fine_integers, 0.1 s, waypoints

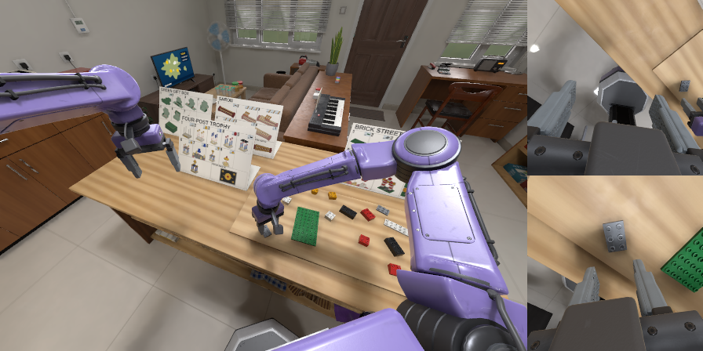R 439 -116 91, 0 0 -100, 24 -97 0, 45. L 560 178 335, 0 0 -100, 0 -100 0, 94. Base. Camera 129 -21 670, 69 -18 -70, -25 -97 0
43860,-11551,9109,31148,3805,-32,4476,55993,17755,33454,-31410,0,-1,9400,0,0,0

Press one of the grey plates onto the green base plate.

45036,-11650,6403,31150,3811,-4,4476,55991,17759,33453,-31413,-1,-1,9400,25,1,8
